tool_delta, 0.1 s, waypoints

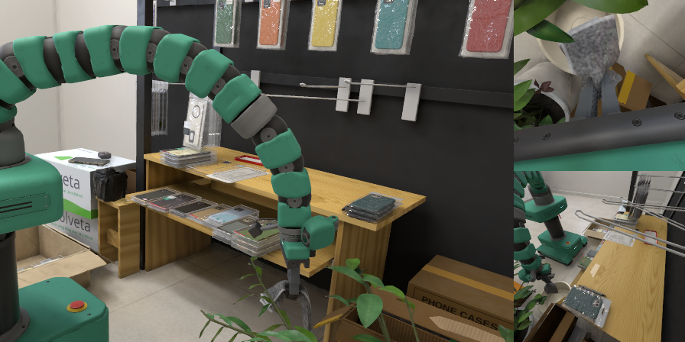R 117 465 832, 9 100 1, -8 0 100, 8. Camera 854, 2 24 97, 100 -8 0

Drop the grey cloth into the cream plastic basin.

R500500500500499499540
